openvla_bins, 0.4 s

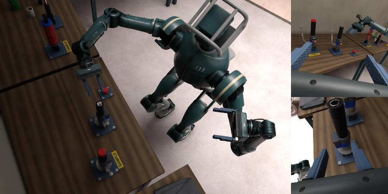R -230 -25 1151, 29 94 20, -90 34 -28, 48. L 291 107 1025, -99 -13 3, 13 -87 47, 110. Base. Camera 1227, 10 -46 -88

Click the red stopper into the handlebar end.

129 101 195 128 136 146 112 128 128 128 128 128 128 255 128 128 128
